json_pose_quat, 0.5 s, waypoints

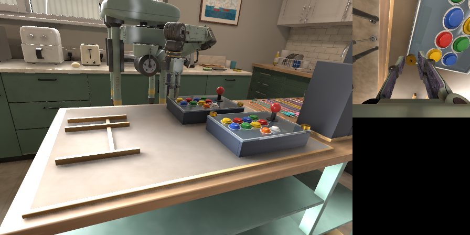R 468 52 89, 0 0 -100, 98 22 0, 33. Base. Camera 1232 -251 305, -85 38 -38, 38 92 8
{"arm": {"position": [0.468, 0.052, 0.089], "rotation": [0.000, -0.624, -0.781, -0.001], "gripper": 0.033}, "base": [0.000, 0.000, 0.000]}

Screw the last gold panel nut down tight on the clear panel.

{"arm": {"rotation": [0.000, -0.763, -0.646, -0.001], "gripper": 0.018}}
